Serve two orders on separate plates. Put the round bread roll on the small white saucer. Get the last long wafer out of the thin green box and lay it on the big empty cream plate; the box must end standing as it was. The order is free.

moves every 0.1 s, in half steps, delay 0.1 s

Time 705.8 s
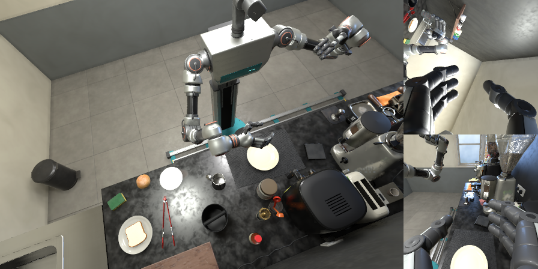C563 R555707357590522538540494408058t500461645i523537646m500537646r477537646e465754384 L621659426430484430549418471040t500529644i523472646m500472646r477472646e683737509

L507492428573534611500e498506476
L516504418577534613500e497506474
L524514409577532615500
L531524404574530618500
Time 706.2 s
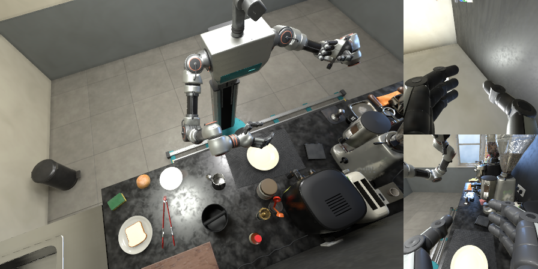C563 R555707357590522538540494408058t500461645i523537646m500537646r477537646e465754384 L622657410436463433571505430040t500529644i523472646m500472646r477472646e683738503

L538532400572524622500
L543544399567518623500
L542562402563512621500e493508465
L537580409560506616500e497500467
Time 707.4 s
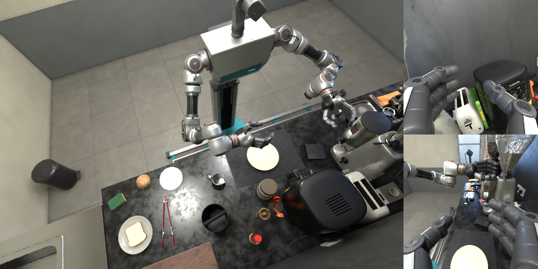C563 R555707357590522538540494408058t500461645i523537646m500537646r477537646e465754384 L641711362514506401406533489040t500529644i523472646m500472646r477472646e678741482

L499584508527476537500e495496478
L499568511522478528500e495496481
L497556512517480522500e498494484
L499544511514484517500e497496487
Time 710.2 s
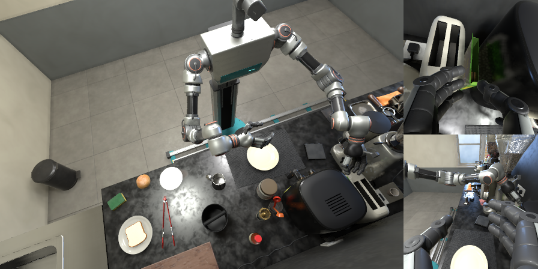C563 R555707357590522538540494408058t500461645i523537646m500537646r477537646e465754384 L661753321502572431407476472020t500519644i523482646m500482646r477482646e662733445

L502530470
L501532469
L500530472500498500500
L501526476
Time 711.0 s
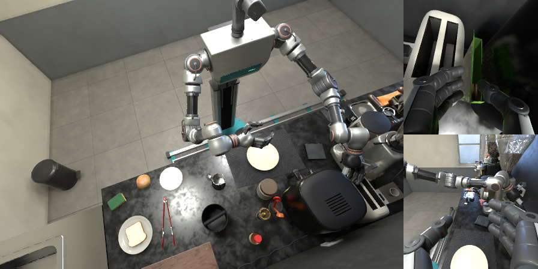C563 R555707357590522538540494408058t500461645i523537646m500537646r477537646e465754384 L662763312502572431407476471020t500520645i523482646m500482646r477482646e654734437

Lt500498500i500502500m500502500r500502500
Lt500496500i500504500m500504500r500504500
hold
Lt500496500i500504500m500504500r500504500
Lt500496500i500504500m500504500r500504500
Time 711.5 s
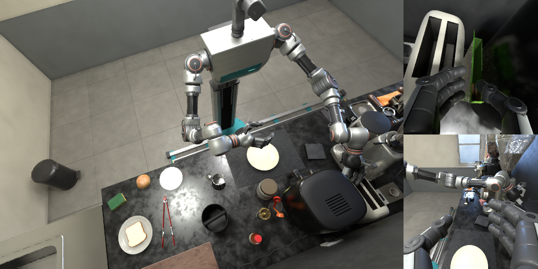C563 R555707357590522538540494408058t500461645i523537646m500537646r477537646e465754384 L662763312503572431407476471014t500516644i523485646m500485646r477485646e654734437

Lt500496500i500504500m500504500r500504500
Lt500496500i500504500m500504500r500504500
Lt500496500i500504500m500504500r500504500
Lt500496500i500504500m500504500r500504500
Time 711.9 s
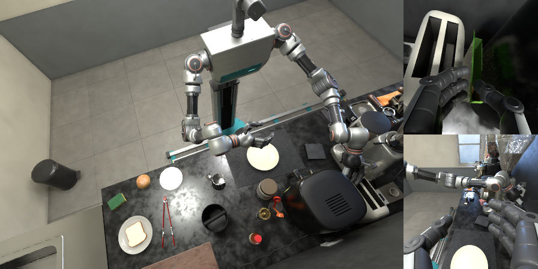C563 R555707357590522538540494408058t500461645i523537646m500537646r477537646e465754384 L662763312503572431407476471006t500512644i523489646m500489646r477489646e654734437

Lt500496500i500504500m500504500r500504500
Lt500496500i500504500m500504500r500504500
Lt500496500i500504500m500504500r500504500
Lt500499500i500500499m500501500r500500499
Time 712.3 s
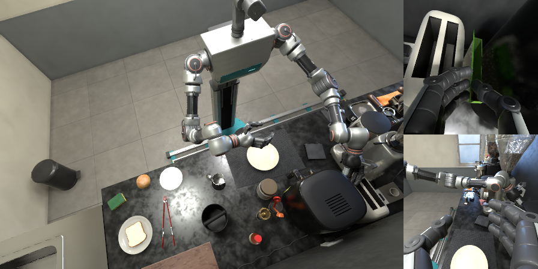C563 R555707357590522538540494408058t500461645i523537646m500537646r477537646e465754384 L662763312503572431407476471000t500509645i523494646m500493647r477494646e654734437

Lt500497498i500500499m500501499r500500499
hold
Lt500495498i500502500m500504499r500502500
Lt500496499
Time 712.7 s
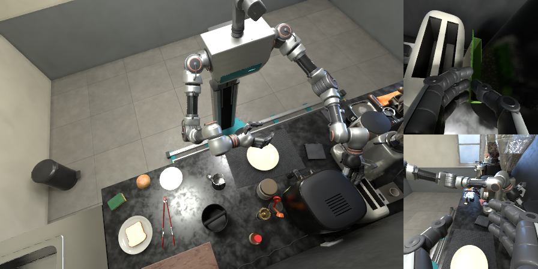C563 R555707357590522538540494408058t500461645i523537646m500537646r477537646e465754384 L662763312503572431407476471000t500508644i523494645m500492647r477494646e654734437

Lm500505499
hold
L500500503
L495496517e518502516
L491494530
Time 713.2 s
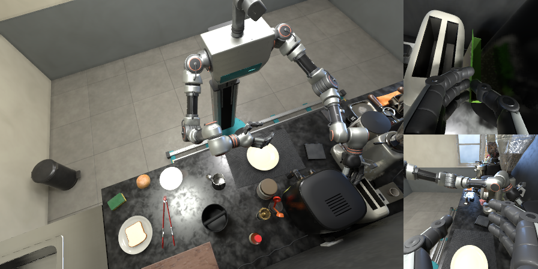C563 R555707357590522538540494408058t500461645i523537646m500537646r477537646e465754384 L661763313503572431407476471000t500508645i523496646m500493647r477494646e654734437

L490496542
L486500547
L486498547
L488500546
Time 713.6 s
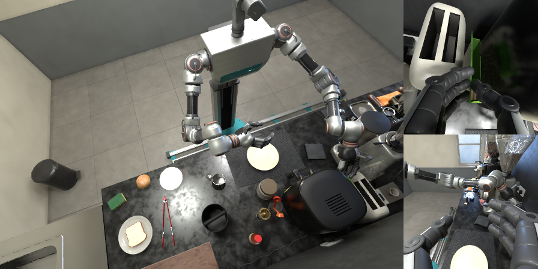C563 R555707357590522538540494408058t500461645i523537646m500537646r477537646e465754384 L659762322503572431407476471000t500508645i523496646m500493647r477495646e660737445

L490504539
L491508527t500497499m500503499
L494506515t500499500m500501500r500501500
Lt500501500i500499500m500499500r500499500
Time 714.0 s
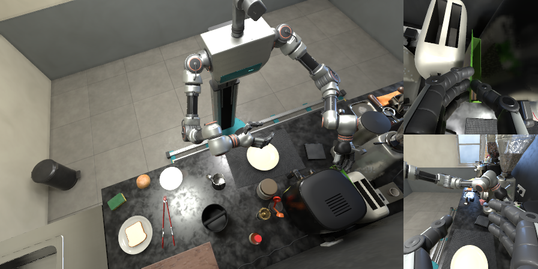C563 R555707357590522538540494408058t500461645i523537646m500537646r477537646e465754384 L657763329503572431407476471000t500508645i523496646m500493647r477495646e664741452

Lt500501500i500498500m500499500r500498500
Lt500502500i500497500m500498500r500497500
Lt500503500i500497500m500497500r500497500
Lt500506499i500494500m500494499r500494500
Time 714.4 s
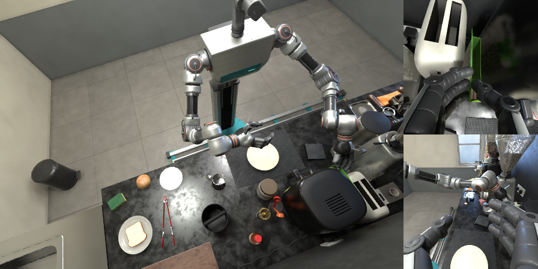C563 R555707357590522538540494408058t500461645i523537646m500537646r477537646e465754384 L656763330503572431407476471001t500509645i523494646m500491647r477493646e664741453

Lt500511499i500488500m500490499r500489500
Lt500509500i500489501
Lt500507500
hold
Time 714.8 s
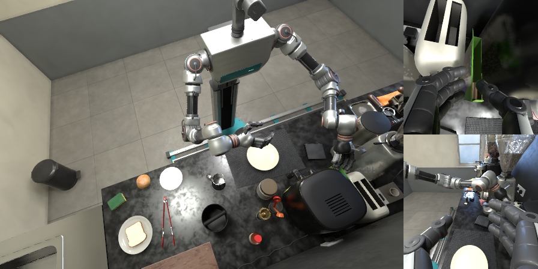C563 R555707357590522538540494408058t500461645i523537646m500537646r477537646e465754384 L656763330503572431407476471018t500518645i523484646m500483646r477483646e664741453

hold
L500496503i500499500
L500484516e514490512
L500470528
L499466531
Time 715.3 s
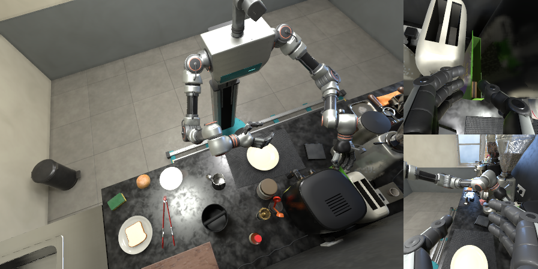C563 R555707357590522538540494408058t500461645i523537646m500537646r477537646e465754384 L656762331503572431407476471022t500520645i523481647m500481647r477481646e665741454

L500474528
L500486516
L500496503
hold
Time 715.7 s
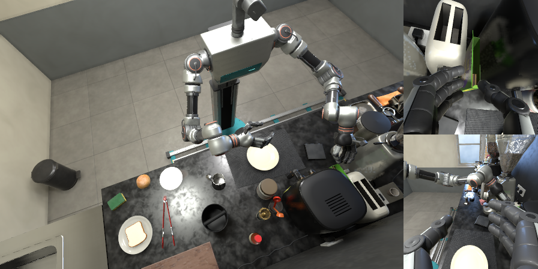C563 R555707357590522538540494408058t500461645i523537646m500537646r477537646e465754384 L656756337503572431407476471022t500520645i523481647m500481647r477481646e669739458

hold
L488508514496498488500t500503500i500497500m500497500r500497500
L477516532491496479500t500509500i500491500m500491500r500491500
L467522542486494473500t500512500i500488500m500489500r500488500
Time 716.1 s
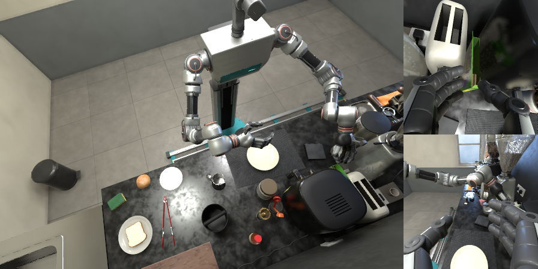C563 R555707357590522538540494408058t500461645i523537646m500537646r477537646e465754384 L655757338506571430407479471023t500521645i523481647m500481647r477481646e669740459

L465530543483494470500m500491500
L467548536479494471500e488554543
L471568528474496474500e469574548
L480588513472498481500e437602553
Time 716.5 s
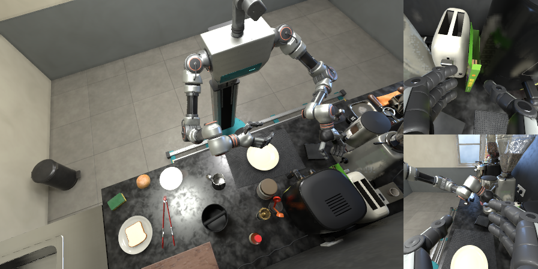C563 R555707357590522538540494408058t500461645i523537646m500537646r477537646e465754384 L649763346523559422405495468044t500531645i523470647m500470647r477470646e667750467

L490602497472498487500e409616552
L497604487473498488500e391610543
L502596480477498490500t500498500i500503500m500503500r500502500e383594530
L506574469485500494500t500495500i500505500m500505500r500505500e393566504
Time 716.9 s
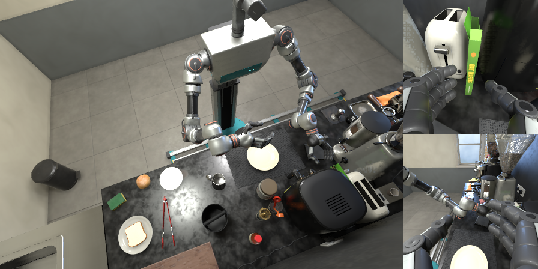C563 R555707357590522538540494408058t500461645i523537646m500537646r477537646e465754384 L646783346530539413405499467046t500533645i523469647m500469647r477469646e650773477

L512552460492500496500m500504500e410538480
L517534453t500498500i500501500m500501500r500501500e426520462
L518524449t500495499i500503500m500503500r500502500e437508453
L517518453t500499500i500501500m500501500r500501500e457496452
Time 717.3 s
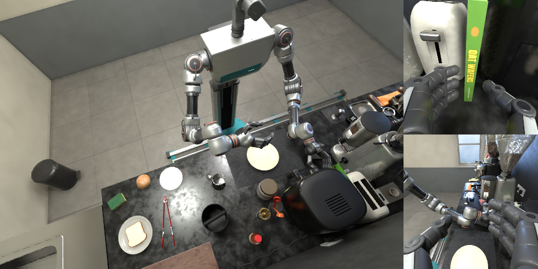C563 R555707357590522538540494408058t500461645i523537646m500537646r477537646e465754384 L648795338531532410405500468038t500529645i523473647m500473647r477473646e630782474

L513514459t500496500i500502500m500502500r500502500e478490459
L508508475t500500501i500499500m500499500r500501500e490492475
Le497498493
Li500499500m500499500
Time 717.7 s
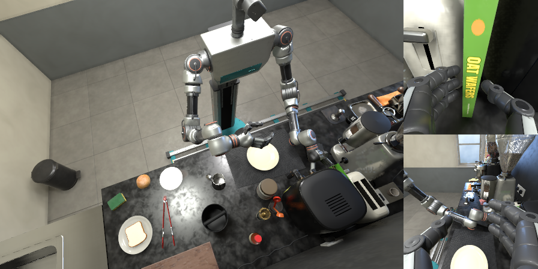C563 R555707357590522538540494408058t500461645i523537646m500537646r477537646e465754384 L651798330531531410405500467034t500526645i523474647m500475647r477474646e624781465

Lt500497500i500503500m500503500r500502500
Lt500491500i500509500m500509500r500508500
Lt500488500i500512500m500512500r500511500
Lt500495500i500504500m500504500r500504500
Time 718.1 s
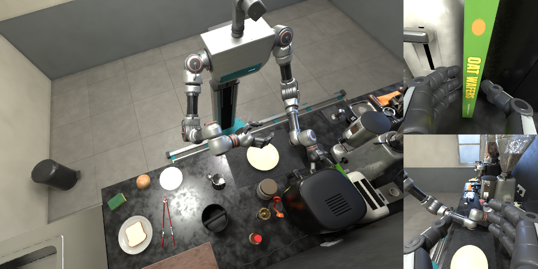C563 R555707357590522538540494408058t500461645i523537646m500537646r477537646e465754384 L651798330531531410406500467031t500525645i523476647m500477647r477476646e624781465

Lt500495498i500502499m500502499r500502499
Lt500494498i500502499m500503499r500502499
hold
hold
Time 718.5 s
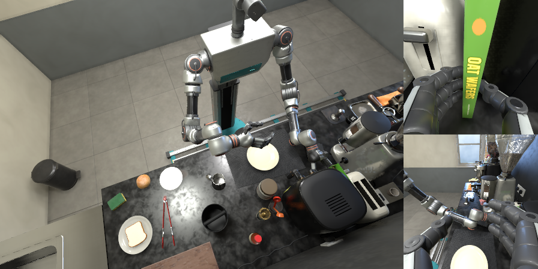C563 R555707357590522538540494408058t500461645i523537646m500537646r477537646e465754384 L651798330531531410406500467018t500518644i523482646m500482646r477482646e624781465

L499476506
L496452514
L492442525e533498525
L487444538e532500533
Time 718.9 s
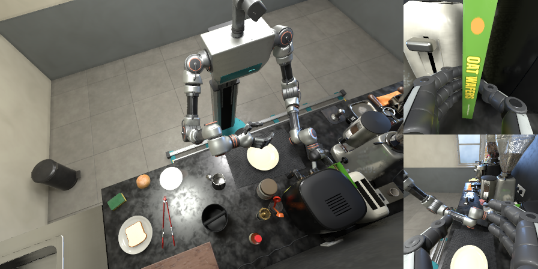C563 R555707357590522538540494408058t500461645i523537646m500537646r477537646e465754384 L651793331531532410406500467017t500517645i523483646m500483647r477482646e627781467

L479458557e523510551
L473472575e515518567
L472480584e509520575
L472482584e504516576
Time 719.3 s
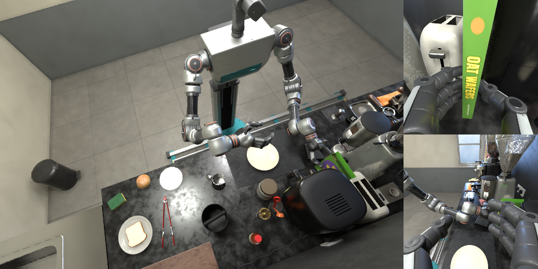C563 R555707357590522538540494408058t500461645i523537646m500537646r477537646e465754384 L647783343531532410406500467017t500517645i523483646m500483647r477482646e632783478

L471484582e502514573
L473486578e499510570
L480490562e498508555
L485492542e498504540
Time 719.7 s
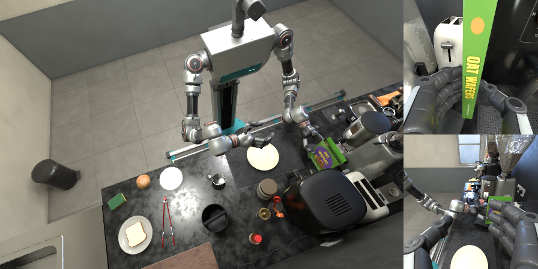C563 R555707357590522538540494408058t500461645i523537646m500537646r477537646e465754384 L640779362531532410406500467017t500517645i523483646m500483647r477482646e633786493

L493496521e499502521
Le499502506
hold
L500500500
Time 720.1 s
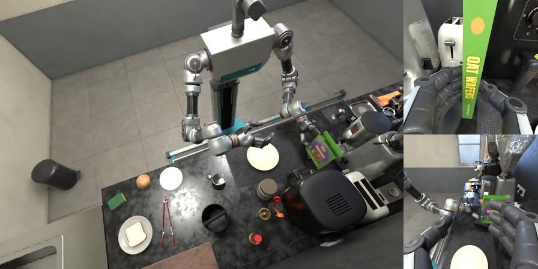C563 R555707357590522538540494408058t500461645i523537646m500537646r477537646e465754384 L638778368531531410406500467017t500517645i523483646m500483647r477482646e633786498

hold
hold
L487500510501498489500
L474502518505496478500
